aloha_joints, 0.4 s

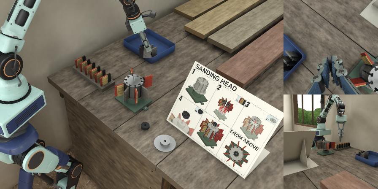R joints 6 36 -30 89 15 40 12, 578 -321 212, 24 -28 -93, -76 -65 0, 8. Torso joints 365. Base. Camera -578 -928 1105, 65 35 -68, 50 -87 3
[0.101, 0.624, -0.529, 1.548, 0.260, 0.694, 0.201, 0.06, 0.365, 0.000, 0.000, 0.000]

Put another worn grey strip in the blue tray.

[0.106, 0.757, -0.398, 1.337, 0.278, 0.729, 0.102, 0.00, 0.365, 0.000, 0.000, 0.000]
